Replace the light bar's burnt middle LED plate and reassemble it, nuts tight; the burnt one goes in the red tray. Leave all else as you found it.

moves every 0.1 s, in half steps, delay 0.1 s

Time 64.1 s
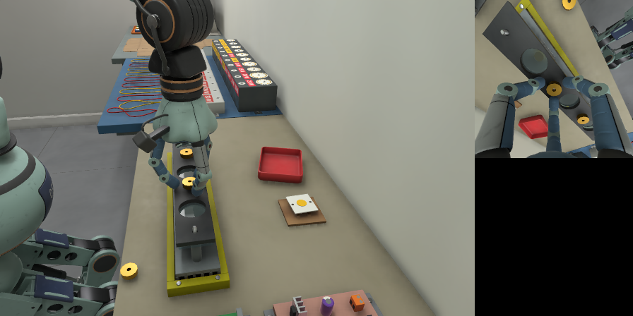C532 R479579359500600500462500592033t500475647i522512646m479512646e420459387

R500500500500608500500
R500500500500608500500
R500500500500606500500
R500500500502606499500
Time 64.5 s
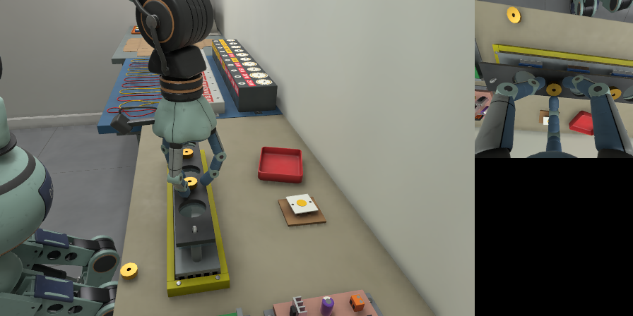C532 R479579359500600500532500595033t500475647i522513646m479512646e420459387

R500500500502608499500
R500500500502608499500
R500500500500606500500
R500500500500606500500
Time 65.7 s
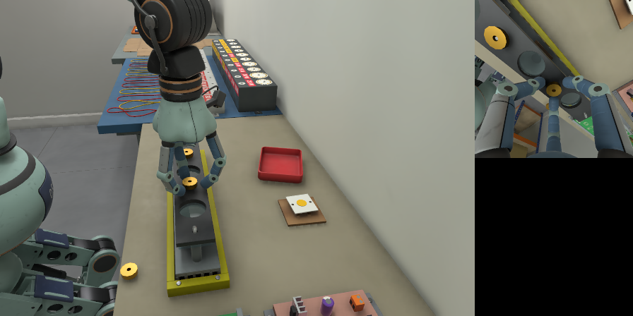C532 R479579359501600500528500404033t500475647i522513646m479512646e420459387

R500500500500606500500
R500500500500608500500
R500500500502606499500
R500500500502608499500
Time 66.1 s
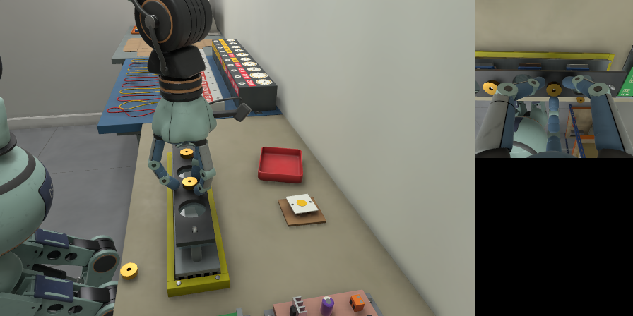C532 R479579359501600500451500413033t500475647i522513646m479512646e420459388

R500500500500608500500
R500500500500608500500
R500500500500608500500t500505500i496498500m504498500
R500500500500606500500
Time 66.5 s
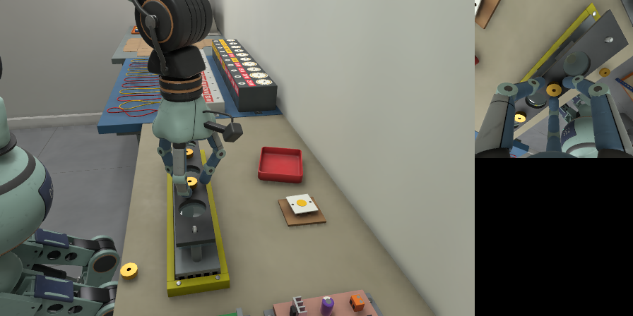C532 R479579359500600500403500477032t500476647i521512647m479512646e420459388

R500500500500600500500t500505500i496498500
R500500500500562500500t500505500i496497500m504498500
R500500500500514500500t500505500i496497500m504498500
R500500500500458500500t500501500i496497500m504498500
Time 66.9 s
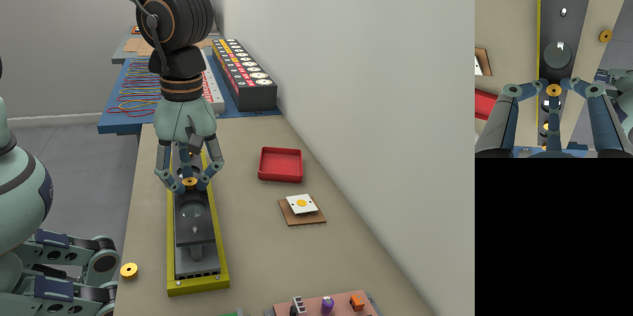C532 R479579359500600499402500522022t500482647i517510647m483510647e420459388

R498500501500412500500t500503499i497498499m502499499
R498500501500392500500t500507496i492496496m507496496
R500500500500392500500t500512494i488493493m512494493
R500500500498392501500t500513494i486493492m513493493
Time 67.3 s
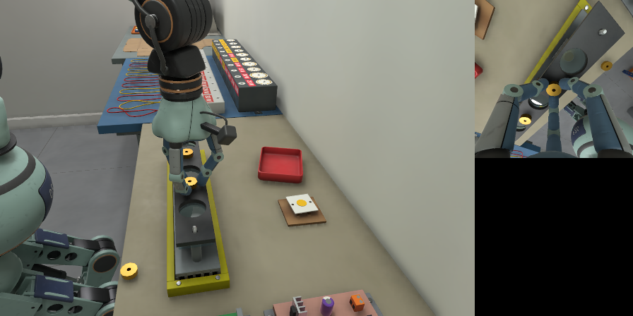C532 R479579359500600500412500452020t500482647i516509647m484509646e420459388

R500500500498388501500i487493493
R498498501500388500500
R498498501500392500500t500511495
R499500498500390500500
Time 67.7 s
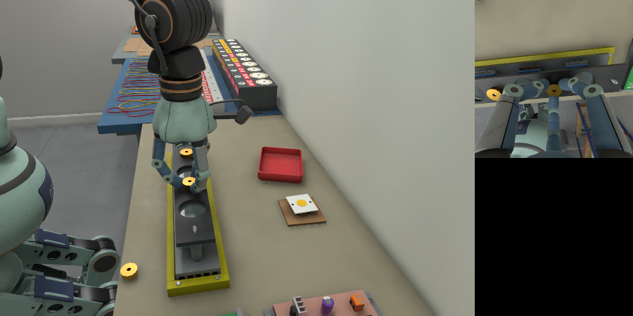C532 R479579359501600500467500406019t500483646i515509646m485509646e420459388

R499500498500390500500
R499498498498388501500
R500498500498388501500
R500500500500390500500
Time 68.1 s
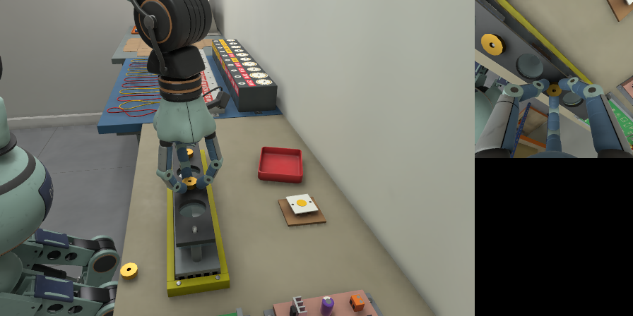C532 R479579359500600500555500417019t500483646i515509646m485509646e420459388

R499500498500390500500
R499500498498390501500
R502500499498392501500
R502500499500390500500
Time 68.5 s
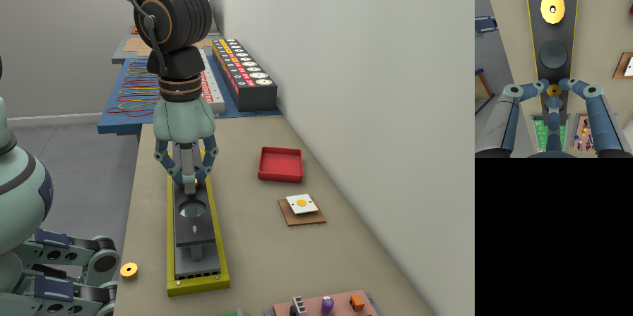C532 R479579359500600500599500484019t500483646i515509646m485509646e420459387

R502500499500388500500
R502500499498390501500
R502500499498390501500
R502500499500388500500
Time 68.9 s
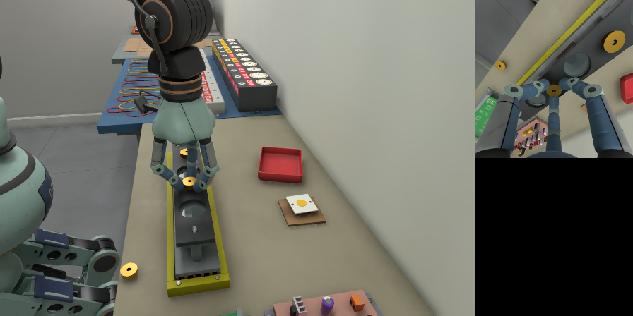C532 R479579359499600500578500563019t500483646i515509646m485509646e421459387

R500500500500390500500
R501500502500390500500
R501500502498390501500
R501500502498392501500
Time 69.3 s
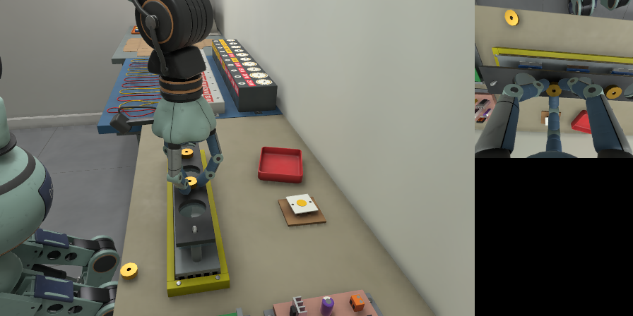C532 R479579359499600500506500600019t500483646i515509646m484509646e421459387

R501500502500390500500t500508496i490495495m509494495
R501500502500392500500t500503499i497498499m503498499
R501500502500396500500t500499500i501501500m499501500
R501500502500438500500t500497500i503502500m497502500
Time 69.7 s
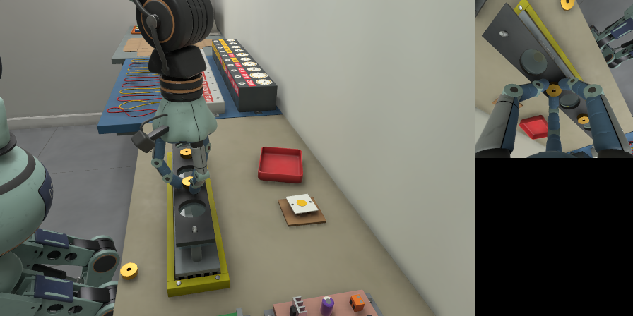C532 R479579359499600500432500573021t500482647i516509647m484509646e420459387

R500500500500480500500t500495500i504502500m496503500
Rt500494500i505503500m495503500
Ri503502500m497502501
R500500500500500500500t500498500
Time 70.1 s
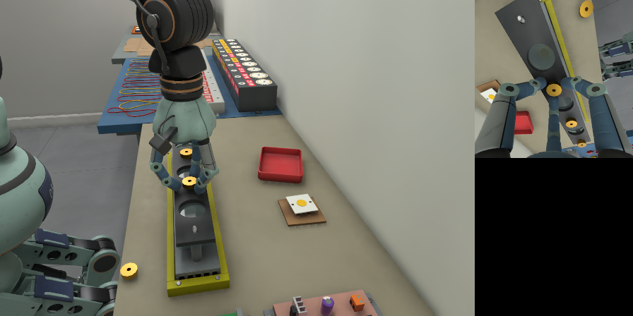C532 R479579359499600500425500567031t500476647i520511647m480512646e420459388

hold
R500500500500502500500
R500500500500514500500
R500500500501532497500
R500500500501566497500
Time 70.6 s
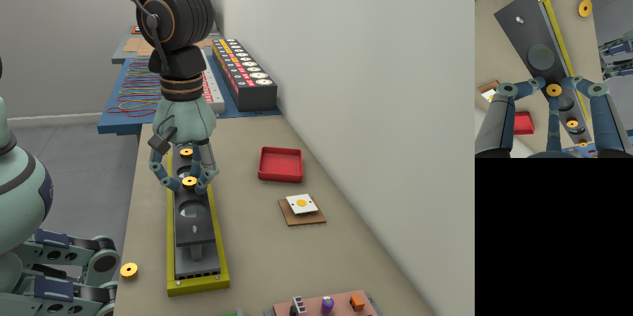C532 R479579359500600500431500572033t500475647i521512647m479512647e420459388

R500498500500594500500
R500500500500606500500
R500500500502610499500
R500500500502608499500
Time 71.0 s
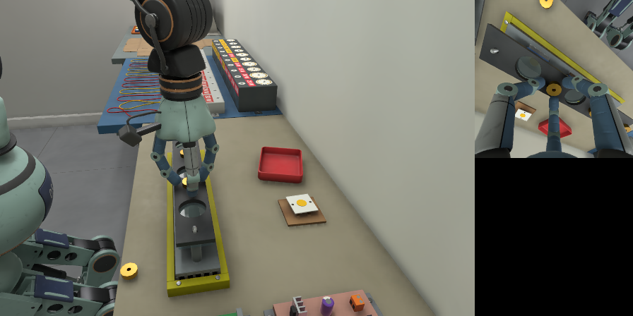C532 R479579359500600500493500600033t500475647i521512647m479512647e420459388

R500500500500608500500
R500500500500608500500
R500500500502608499500
R500500500502610499500
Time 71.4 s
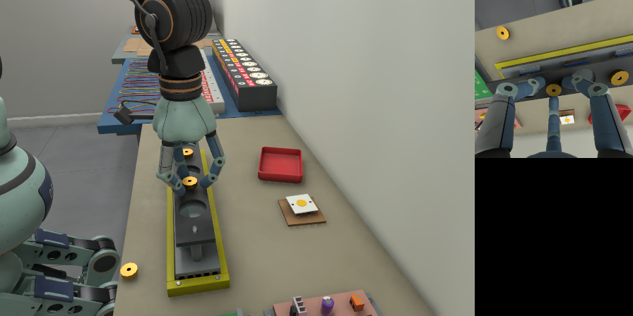C532 R479579359500600500568500573033t500475647i521512647m479512647e420459388

R500500500502610499500
R500500500502608499500
R500500500502608499500
R500500500501610502500
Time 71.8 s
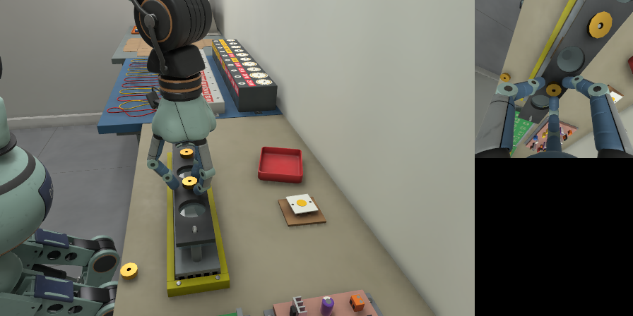C532 R479579359500600500600500500033t500475647i521512647m479512647e420459388

R500500500501610502500
R500500500502610499500
R500500500501608497500
R500500500500610500500
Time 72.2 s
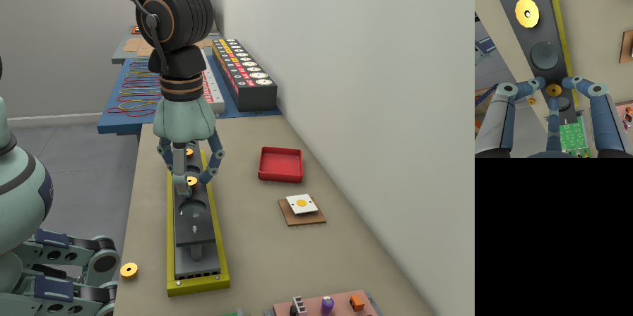C532 R479579359500600500567500426033t500475647i521512647m479512647e420459387

R500500500500608500500t500506500i496498500m505497500
R500500500502610499500
R500500500502604499500t500506500i496498500m505497500
R500500500500562500500t500506500i496497500m505497500
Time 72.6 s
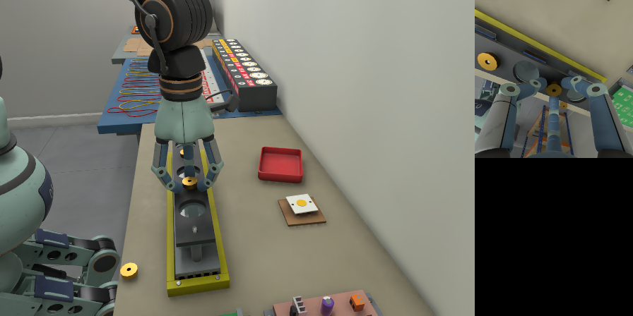C532 R479579359500600501492501400025t500480647i518511647m482510647e420459387

R500500500500514500500t500506500i496497500m505497500
R500500500500460500500t500502499i499499500m502498499
R500500500498418501500t500505497i494497497m507495496
R500500500498400501500t500509495i489493494m513492493
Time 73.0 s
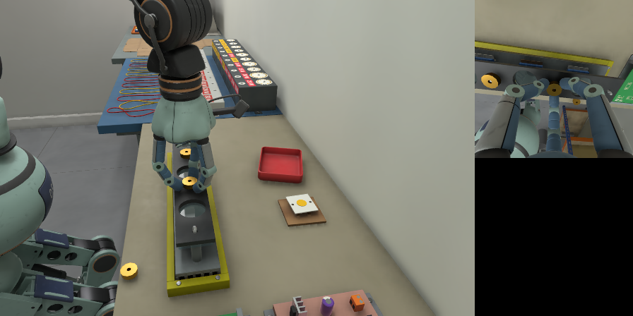C532 R479579359500600500495500400021t500482648i517510647m484509648e420459388

R500500500500396500500t500512494i486491492m515491491
R500500500500398500500
R500500500500398500500
R500500500500396500500
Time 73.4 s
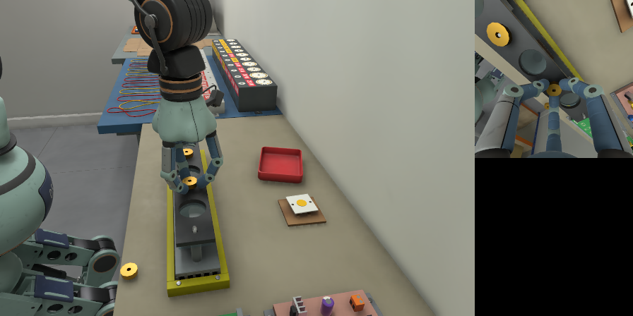C532 R479579359500600500567500426019t500483647i515509646m485509647e420459387

R500500500498398501500i488492493
R500498500498400501500
R500498500500398500500
R500500500500396500500
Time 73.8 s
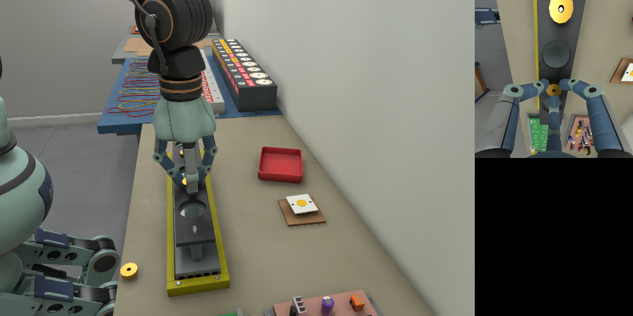C532 R479579359500600500600500493019t500483647i515509646m485509647e420459387

R500500500498398501500
R500500500498398501500
R500500500500396500500
R500500500500398500500
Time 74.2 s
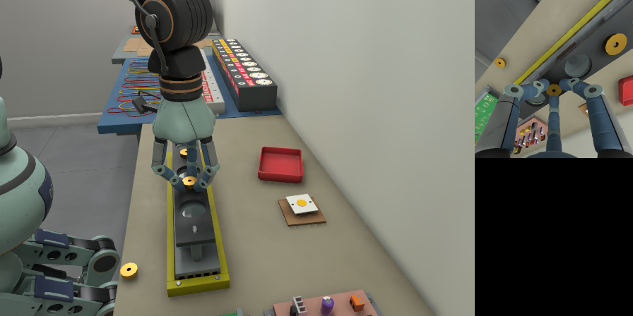C532 R479579359500600500582500557019t500483647i515509646m485509647e420459388

R500500500498400501500
R500500500498398501500
R500500500500398500500
R500500500500400500500
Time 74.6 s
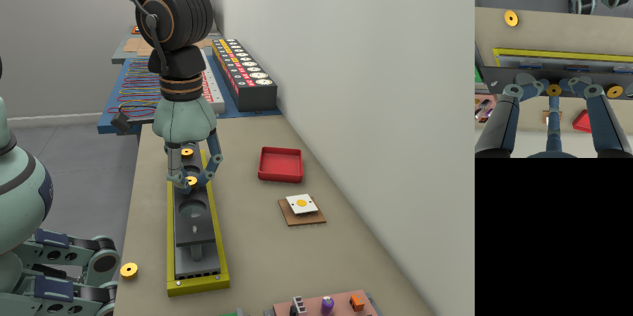C532 R479579359500600500509500600019t500483647i515509646m485509647e420459387

R500500500500398500500i489491494
R500500500498398501500
R500500500498406501500
R500500500500442500500
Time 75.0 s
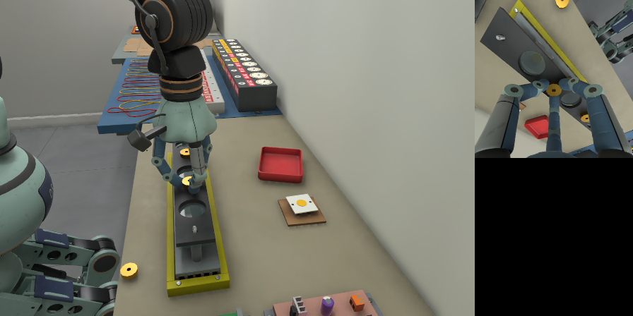C532 R479579359500600500438500578019t500483647i516509646m486509646e420459388

R500500500500480500500
R500500500500496500500t500510495i490493494m510492494
Rt500508497i492494496m508493496
hold
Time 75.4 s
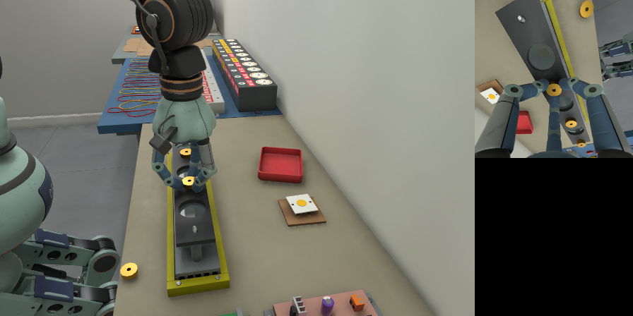C532 R479579359500600500425500566019t500483647i516509646m486509646e420459388

Rt500510496i490493495m509492495
R500496500t500511495i489493494m511492494
R500494500
hold
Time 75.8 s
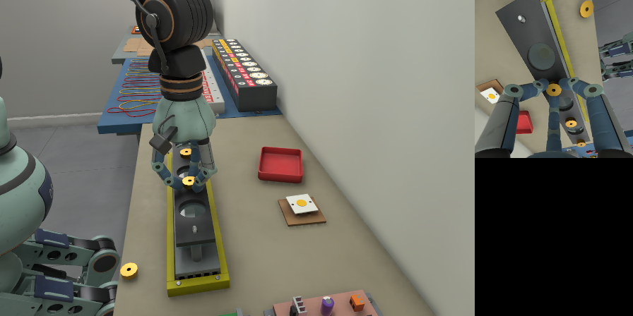C532 R479579359500600500425500566019t500483647i516509646m485509647e420459388

R500498500i489493494m511491494
hold
hold
hold
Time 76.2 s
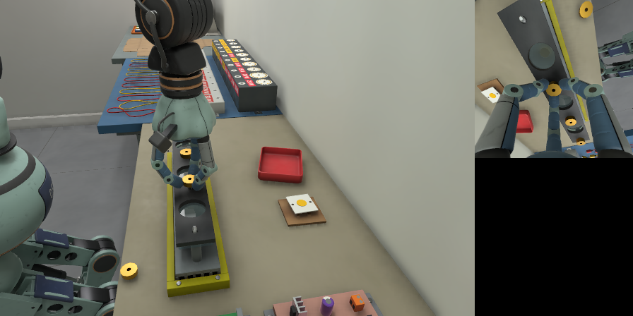C532 R479578359500600500425500566019t500483647i516509646m485509647e420459388

R500490500500512500500
R500480500500526500500
R503476501500532500500
R512478501500534500500
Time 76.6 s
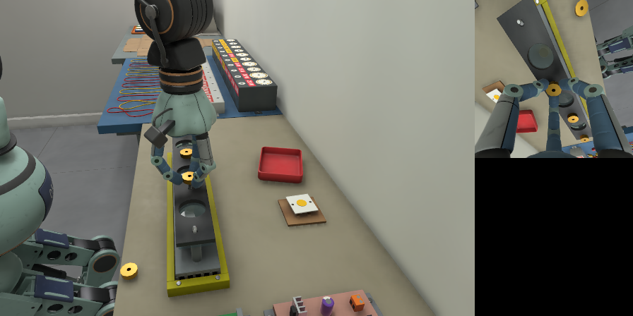C532 R479576359500600500434500575019t500483647i516509646m485509647e418458388

R535486502500536500500
R556494505500536500500
R575500506500534500500
R585500508502534499500
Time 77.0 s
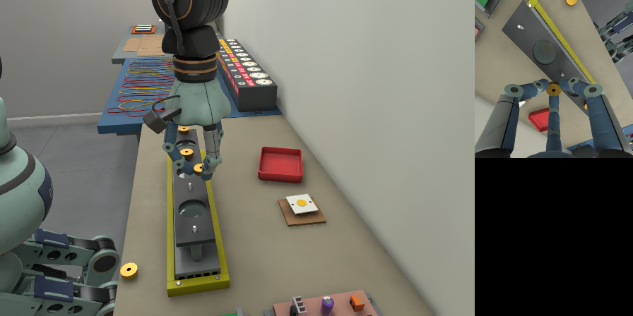C532 R486573359500600500453500588019t500483647i516509646m485509647e421460388

R575500506501536497500t500512494i489492494m512491493
R554500504499536498500t500511495
R529500503500536500500
R512500501502540499500
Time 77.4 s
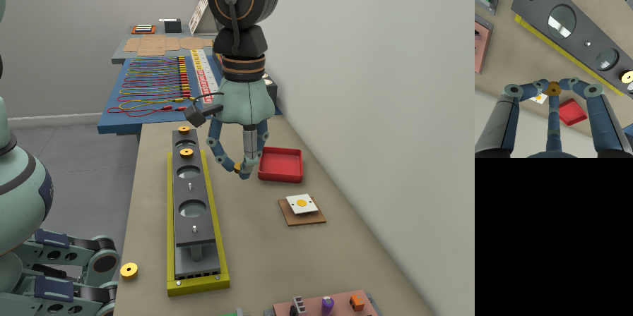C532 R503573361499600500482500598019t500483647i516509646m485509647e432468386

R502500499501560497500m511491494
R500500500499584498500
R500500500500596500500t500513494i488491493m513490492
R500500500502600499500t500514493i486491492m515489491
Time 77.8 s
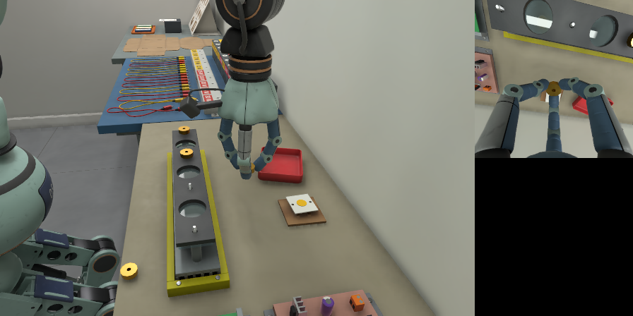C532 R503573361500600500524500597019t500483647i516509646m485509647e432468386

R500500500502600499500t500515492i485490491m517488490
R500500500502598499500
R500500500500598500500m516488490
R500502500500594500500t500515493
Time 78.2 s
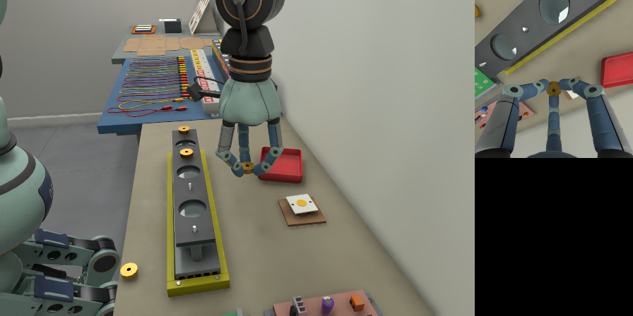C532 R504573361500600500584500555019t500483646i515509646m486509647e432468386

R500508500502574499500
R500522500502550499500
R500546500500538500500
R500568500500536500500
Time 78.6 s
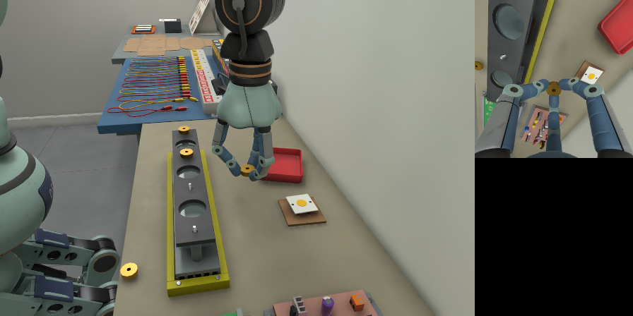C532 R504577361500600500600500499019t500483646i515509646m486509646e434469385

R500576500500536500500
R500570500500532500500
R500562500500520500500
R500552500
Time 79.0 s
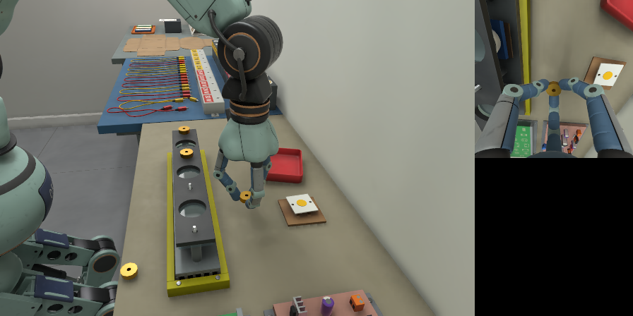C532 R503592361500600500597500474019t500483646i515509646m486509646e440476384

R500542500
R500532500
R500520500
R500512500
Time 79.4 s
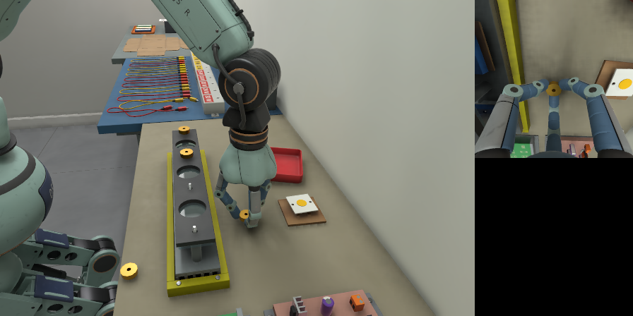C532 R504601361500600500596500473019t500483646i515509646m486509646e443480383

hold
hold
Rt500511495i489491494m512490493
Rt500504498i496497498m504497498
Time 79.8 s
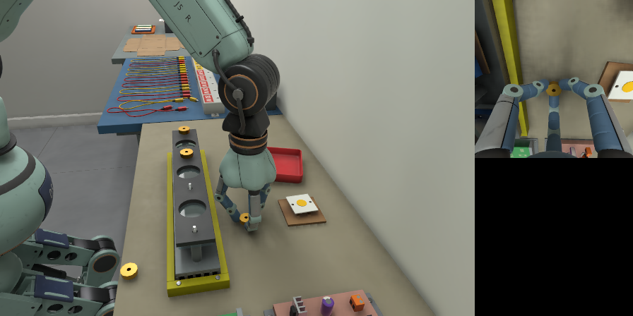C532 R504602361500600500596500473019t500483646i515509646m486509647e443480383

Rt500499500i501501500m499501500
Rt500497500i502502500m497502500
Rt500495500i504502500m496502500
Rt500492500i506503500m493503500
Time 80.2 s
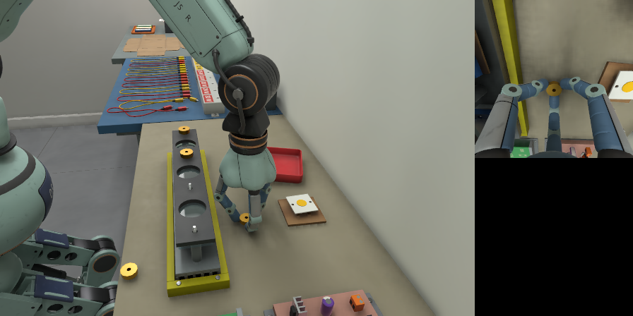C532 R504602361500600500596500473024t500480646i518511646m483510646e443480383

Rt500492500i505503500m492504500
Rt500493500i502501500m493503500
Rm495503500
Rt500498500i499500500m499500500
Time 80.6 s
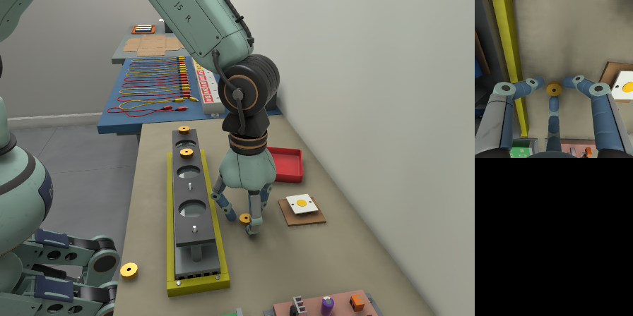C532 R504602361500600500596500473038t500472646i522513646m476514646e443480383

Rt500507498i492496497m509495497
Rt500513496i486492494m517491494
Rt500514495i484491492m518490492
hold
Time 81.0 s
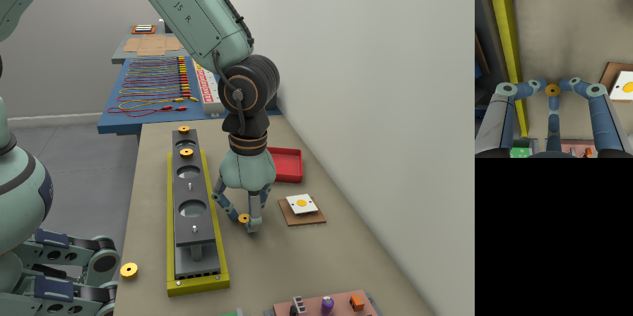C532 R503602361500600500596500473019t500480644i514508643m486509643e443480383

R500498500t500503500i498499500m502498500
R500490500t500497502i506503503m495502503
R500480500m494502503
R500464500500502500500t500497501
